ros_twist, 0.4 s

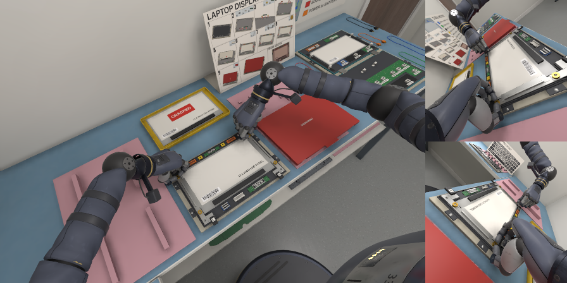R 546 -157 2, -1 5 -100, -18 98 6, 0, tips 16 35 106, 19 56 107, 7 43 67, -10 40 60, -21 40 54. L 555 119 1, 1 -6 -100, -12 99 -6, 0, tips 19 -36 106, 18 -57 108, 6 -44 67, -10 -40 60, -21 -39 54. Base. Camera 216 185 634, 50 -30 -82, -57 -82 -5

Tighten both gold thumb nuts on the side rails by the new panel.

right_twist: {linear: {x: 0.001, y: -0.007, z: 0.000}, angular: {x: -0.01, y: 0.00, z: -1.70}}
right_gripper: {position: 0.000}
right_thumb: {thumb_x: 0.000, thumb_y: 0.000, thumb_z: 0.000}
right_index: {index_x: 0.000, index_y: 0.000, index_z: 0.003}
right_middle: {middle_x: 0.000, middle_y: 0.000, middle_z: -0.004}
right_ring: {ring_x: 0.000, ring_y: 0.002, ring_z: -0.004}
right_little: {little_x: 0.000, little_y: 0.001, little_z: -0.003}
left_twist: {linear: {x: -0.004, y: -0.007, z: 0.001}, angular: {x: 0.00, y: 0.01, z: -1.70}}
left_gripper: {position: 0.000}
left_thumb: {thumb_x: 0.000, thumb_y: 0.000, thumb_z: 0.000}
left_index: {index_x: 0.000, index_y: 0.000, index_z: 0.000}
left_middle: {middle_x: 0.000, middle_y: 0.000, middle_z: -0.008}
left_ring: {ring_x: 0.000, ring_y: -0.002, ring_z: -0.004}
left_little: {little_x: 0.000, little_y: -0.003, little_z: -0.002}
cmd_vel: {linear: {x: 0.000, y: 0.000}, angular: {z: 0.000}}
